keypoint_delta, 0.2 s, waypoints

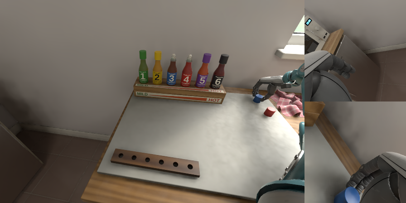R 536 401 542, -1 100 5, -18 -5 98, 25, tips 15 25 124, 24 64 126, 6 65 125. L -486 124 -90, 0 100 0, 58 0 -81, 96, tips 15 12 123, 21 -106 124, 4 -106 125. Base. Head -36 39. Camera 447, 0 63 78, 100 0 0

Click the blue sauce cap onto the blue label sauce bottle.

R500496500497499514503501486t501509498i499493498m500497499 B500500500
